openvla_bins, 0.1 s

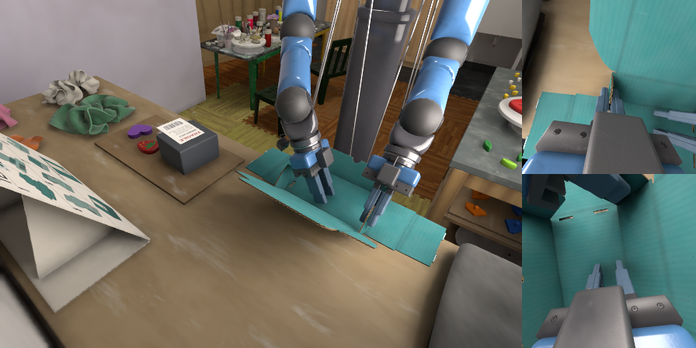R 149 48 705, 36 87 33, -63 49 -60, 26. L 221 91 612, -41 90 12, -77 -41 48, 6. Base. Camera 1286, 1 -77 -64

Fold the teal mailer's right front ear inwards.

126 119 122 127 128 127 135 128 128 128 128 128 128 0 128 128 128
